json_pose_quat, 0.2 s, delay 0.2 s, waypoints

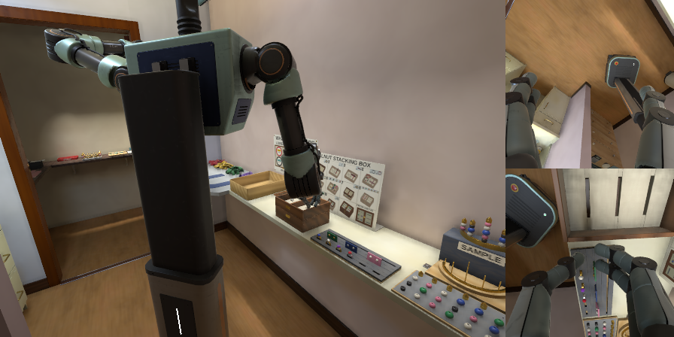R 385 -311 139, 1 -6 -100, 75 -66 5, 12, tips 0 -15 145, 12 14 147, -12 14 147. L 385 489 612, 0 0 -100, 0 -100 0, 126, tips 0 75 145, 12 -74 147, -12 -74 147. Base. Camera -590 -383 569, 91 31 -26, 31 -95 -5
{"right": {"position": [0.385, -0.311, 0.139], "rotation": [0.031, 0.910, 0.413, -0.007], "gripper": 0.012, "thumb": [0.000, -0.015, 0.145], "index": [0.012, 0.014, 0.147], "middle": [-0.012, 0.014, 0.147]}, "left": {"position": [0.385, 0.489, 0.612], "rotation": [0.001, 1.000, 0.000, -0.001], "gripper": 0.126, "thumb": [0.000, 0.075, 0.145], "index": [0.012, -0.074, 0.147], "middle": [-0.012, -0.074, 0.147]}, "base": [0.000, 0.000, 0.000]}

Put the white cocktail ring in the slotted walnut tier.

{"right": {"position": [0.310, -0.363, 0.108], "rotation": [0.038, 0.913, 0.406, -0.028]}, "left": {"rotation": [0.000, 1.000, 0.000, 0.000]}}
